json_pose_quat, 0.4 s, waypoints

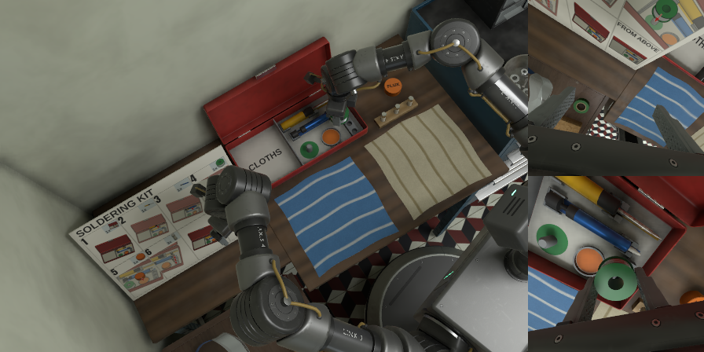R 612 -140 80, 0 0 -100, 45 -89 0, 52. L 568 281 224, 0 0 -100, 0 -100 0, 110. Base. Camera 205 369 1428, 31 -16 -94, -74 -66 -13
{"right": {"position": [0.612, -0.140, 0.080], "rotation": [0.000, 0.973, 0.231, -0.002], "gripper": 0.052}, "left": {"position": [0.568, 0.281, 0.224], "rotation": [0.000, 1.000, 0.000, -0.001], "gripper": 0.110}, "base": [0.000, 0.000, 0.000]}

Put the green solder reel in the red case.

{"right": {"position": [0.623, -0.045, 0.079], "rotation": [0.001, 0.971, 0.237, 0.003], "gripper": 0.047}, "left": {"position": [0.568, 0.280, 0.224]}}
